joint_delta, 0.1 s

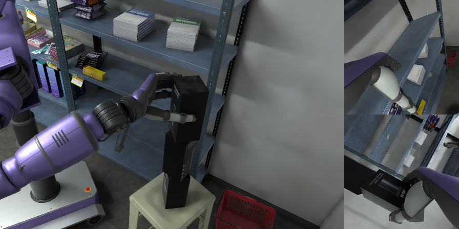R joints 104 118 -86 124 122 -29 -112, 610 -735 477, 94 -29 -21, 29 96 -2, 136, tips 26 0 217, 37 163 220, 7 163 219, -22 165 213, -49 166 187. L joints 154 29 -95 93 113 -96 65, 546 135 774, 0 0 -100, -100 0 0, 168, tips 26 19 216, 37 -182 218, 7 -183 219, -22 -184 213, -49 -181 180. Torso joints 597. Camera 104 -1446 1141, 42 65 -64, 87 -48 8

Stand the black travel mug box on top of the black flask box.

R506523505517506490498511t500492500i500508499m500508500r500508499l500507497 L501501501501501499501500
